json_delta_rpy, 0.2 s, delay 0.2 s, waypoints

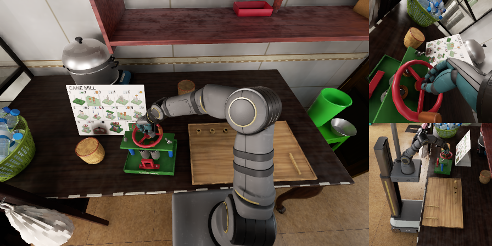R 442 296 945, 0 -2 -100, 50 87 -2, 13, tips 13 26 105, 18 51 105, 3 53 105. Base. Camera 14 154 1543, 61 -4 -79, -7 -100 0

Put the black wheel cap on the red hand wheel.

{"arm": {"position": {"x": 0.0, "y": 0.0, "z": 2.4}, "grip": 0.22, "thumb": {"thumb_x": -0.1, "thumb_y": -2.3, "thumb_z": 0.0}, "index": {"index_x": -0.2, "index_y": 2.1, "index_z": -0.2}, "middle": {"middle_x": 0.0, "middle_y": 1.0, "middle_z": 0.0}}, "base": {"forward": 0.2, "left": -0.6, "turn_left": 0.0}}
